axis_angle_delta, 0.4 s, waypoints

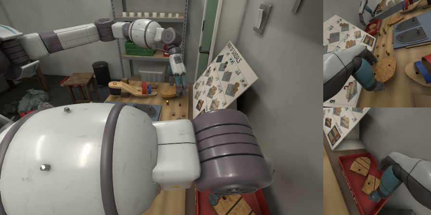R 1079 -189 82, 0 0 -100, 80 60 0, 93, tips 21 1 153, 30 114 155, 5 115 154. L 880 319 51, 0 -2 -100, -52 86 -1, 77, tips 21 -8 153, 29 -106 155, 6 -105 154. Base. Camera 949 -414 463, -15 79 -59, 98 19 0

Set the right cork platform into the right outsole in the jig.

right position: 0.0 0.0 0.0; gripper: 9.4; thumb: 0.0 0.0 0.0; index: 0.0 0.0 0.0; middle: 0.0 0.0 0.0
left position: -2.6 -5.5 2.4; rotation: -0.02 0.01 1.00 29.2; gripper: 6.3; thumb: 0.4 -5.5 -1.2; index: 0.0 3.4 -0.6; middle: 0.1 1.8 -0.3
base: 0.0 0.0 0.0
